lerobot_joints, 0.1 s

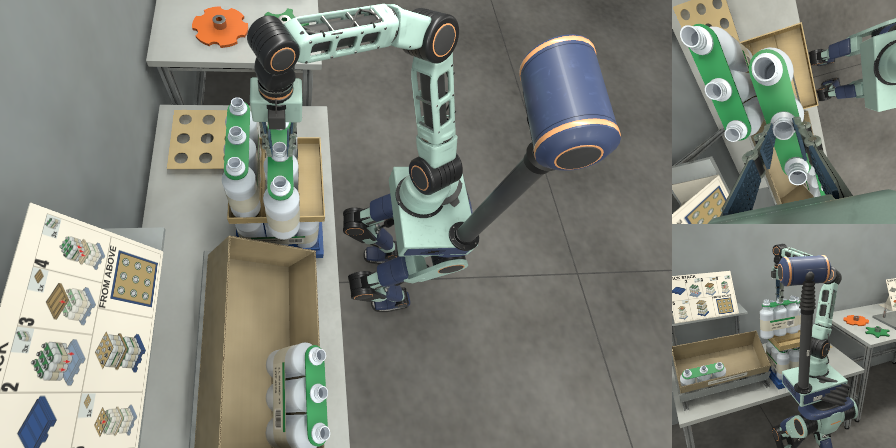R joints 63 25 95 81 -26 100 -63, 440 21 1181, 1 0 -100, -100 0 -1, 31. Torso joints 268. Base. Camera 411 549 1941, -10 -40 -91, -99 6 9
{"j1.pos": 63.2, "j2.pos": 25.4, "j3.pos": 94.5, "j4.pos": 80.9, "j5.pos": -25.7, "j6.pos": 99.8, "j7.pos": -63.0, "grip.pos": 23, "t1.pos": 267.6, "forward.pos": 0.0, "left.pos": 0.0, "turn_left.pos": 0.0}

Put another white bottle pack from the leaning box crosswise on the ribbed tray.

{"j1.pos": 67.6, "j2.pos": 27.3, "j3.pos": 94.3, "j4.pos": 80.3, "j5.pos": -27.9, "j6.pos": 100.9, "j7.pos": -68.3, "grip.pos": 0, "t1.pos": 267.7, "forward.pos": 0.0, "left.pos": 0.0, "turn_left.pos": 0.0}
